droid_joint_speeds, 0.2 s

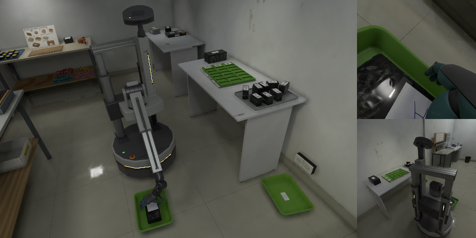R joints 7 46 297 -44 -58 122, 601 -180 56, 0 1 -100, -18 -98 -1, 93, tips 14 -34 108, 22 126 103, 4 128 108, -12 128 104, -31 120 82. Torso joints 293. Base. Camera 1653 -349 1587, -75 34 -57, 46 89 -8

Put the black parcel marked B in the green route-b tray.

[0.00, 0.03, -0.025, 0.01, -0.02, -0.03, 0.00, 0.000, 0.000, 0.000, 0.000, 0.000, 0.000, 0.000, 0.000, 0.000, 0.000, 0.000, 0.000, 0.000, 0.000, 0.000, 0.000, 0.000, 0.000, 0.00]
